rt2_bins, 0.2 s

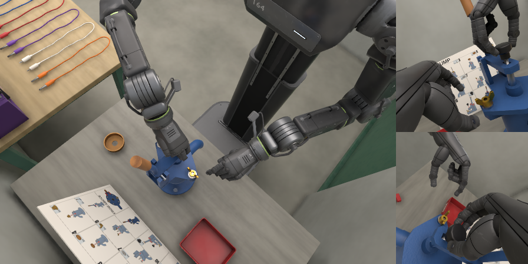R 449 -3 309, 0 0 -100, 13 99 0, 22, tips 13 21 104, 20 55 105, 5 55 106, -9 36 47, -18 35 43. L 404 100 273, 34 -37 -86, -93 1 -37, 29, tips 12 -11 104, 12 -68 105, 5 -37 62, -8 -34 56, -18 -33 50. Base. Camera 616 144 962, -34 -20 -92, -68 73 9

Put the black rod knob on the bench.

0 128 128 129 128 128 128 232 128 128 128 128 128 128 128 128 128 128 128 128 128 128 128 128 128 128 128 128 128 164 128 128 128 128 128 128 128 128 128 128 128 128 128 128 128 128 128 128
